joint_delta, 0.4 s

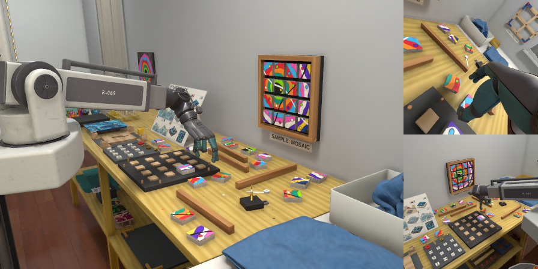R joints -39 77 66 -39 -86 104, 537 241 890, 2 -4 -100, 51 -86 5, 73, tips 15 3 122, 23 91 122, 7 91 123, -9 32 78, -18 32 70. Torso joints 704. Base. Camera 268 -893 1289, 21 94 -26, 97 -23 -4

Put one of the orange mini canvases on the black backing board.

R557478505507632376501t500500500i500500500m500500500r500500500l500500500 B500500500
